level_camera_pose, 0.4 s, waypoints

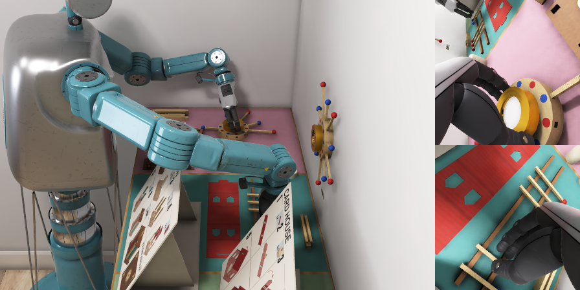R 139 1014 1230, 0 91 -40, -1 40 91, 12, tips 16 34 124, 21 61 125, 4 60 125. L 66 1027 1807, 25 97 3, -15 1 99, 63, tips 16 -7 125, 21 -85 125, 4 -85 125. Base. Camera 1067, 1 52 85, 100 -1 0
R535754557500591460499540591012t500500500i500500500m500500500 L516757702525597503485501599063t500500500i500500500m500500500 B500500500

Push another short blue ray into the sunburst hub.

R535756557500591459499541591012m500500499 L516756702526597503485501599048t501477498i499515499m501508499
